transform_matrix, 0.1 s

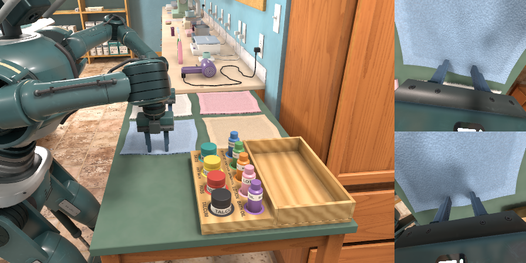R 354 50 16, 1 5 -100, 100 -6 0, 44. L 368 260 15, 0 -5 -100, -100 6 0, 52. Base. Camera 396 -853 522, 8 89 -45, 99 -11 -2
right matrix: 0.061 0.998 0.005 0.354 0.997 -0.062 0.055 0.050 0.055 0.002 -0.998 0.016; gripper: 0.044
left matrix: -0.059 -0.998 -0.001 0.368 -0.997 0.059 -0.048 0.260 0.048 -0.002 -0.999 0.015; gripper: 0.052
base: 0.000 0.000 0.000

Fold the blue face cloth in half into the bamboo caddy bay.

right matrix: 0.062 0.998 -0.006 0.354 0.997 -0.062 0.050 0.050 0.049 -0.009 -0.999 0.011; gripper: 0.052
left matrix: -0.057 -0.998 -0.005 0.368 -0.997 0.058 -0.050 0.260 0.050 0.002 -0.999 0.011
